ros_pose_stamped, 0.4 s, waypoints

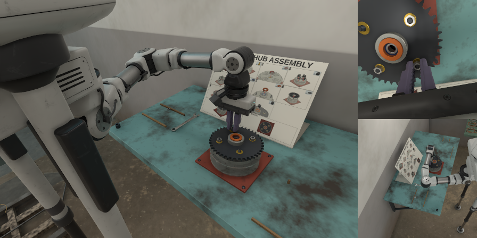R 543 -295 104, 0 0 -100, 24 97 0, 12. Base. Camera 3 -415 500, 71 44 -55, 47 -88 -9
pose: {position: {x: 0.5426, y: -0.2949, z: 0.1039}, orientation: {x: -0.122, y: -0.993, z: -0.002, w: 0.001}}
gripper: {position: 0.0118}
base: {forward: 0.0000, left: 0.0000, turn_left: 0.000}

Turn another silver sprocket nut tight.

pose: {position: {x: 0.5440, y: -0.2954, z: 0.1045}, orientation: {x: -0.543, y: -0.840, z: -0.003, w: 0.001}}
gripper: {position: 0.0000}
base: {forward: -0.0004, left: 0.0001, turn_left: 0.000}
